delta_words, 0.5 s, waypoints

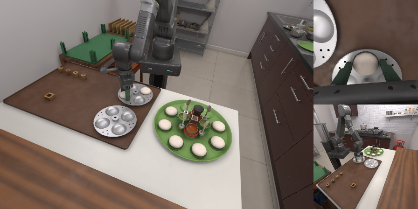R -108 524 637, 0 100 0, -44 0 90, 66. Base. Camera 552, 7 67 74, 100 -10 0

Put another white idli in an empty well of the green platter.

R right 0 tipaway 0 close 14 B500500500
